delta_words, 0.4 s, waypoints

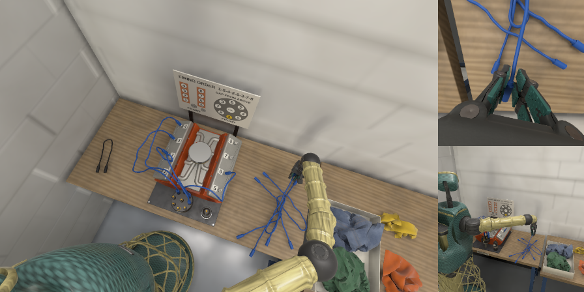R 510 1188 344, 3 100 -2, -82 4 57, 15. Base. Camera 1303, 6 91 40, 100 -6 0

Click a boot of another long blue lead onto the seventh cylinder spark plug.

R left 10 up 164 away 22 tipnear 10 ccw 13 tipright 8 close 15 B500500500
